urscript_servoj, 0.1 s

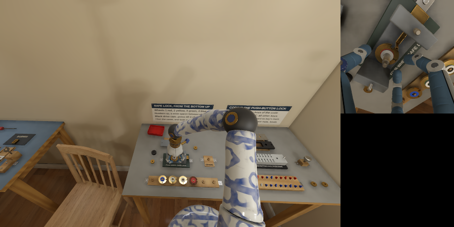R joints 15 53 45 105 -53 46 -128, 496 144 48, 0 0 -100, -99 -12 0, 51, tips 0 -58 147, 19 11 147, -18 11 146. Torso joints 570. Base. Camera 26 154 805, 77 3 -64, 4 -100 0
servoj([0.2629, 0.9313, 0.7850, 1.8308, -0.9238, 0.7971, -2.2348])
rq_move(163)
set_thumb([0.000, -0.058, 0.147])
set_index([0.019, 0.011, 0.147])
set_middle([-0.018, 0.011, 0.146])
set_torso([0.570])
set_base([0.000, 0.000, 0.0000])

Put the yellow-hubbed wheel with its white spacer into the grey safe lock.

servoj([0.2955, 0.8760, 0.8359, 1.8343, -0.8692, 0.8489, -2.2710])
rq_move(164)
set_index([0.019, 0.010, 0.147])
set_base([0.000, 0.000, -0.0003])
